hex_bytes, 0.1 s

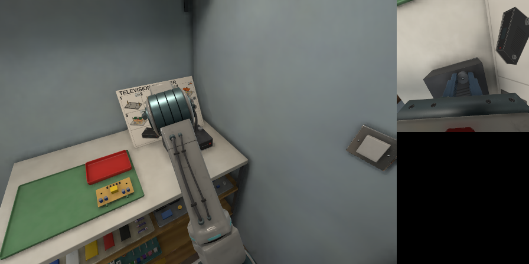R -148 558 675, 0 100 0, -32 0 95, 23. Base. Camera 1484, 0 61 79, 100 0 0

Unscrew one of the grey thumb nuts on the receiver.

8098067FF801800540D74800800800
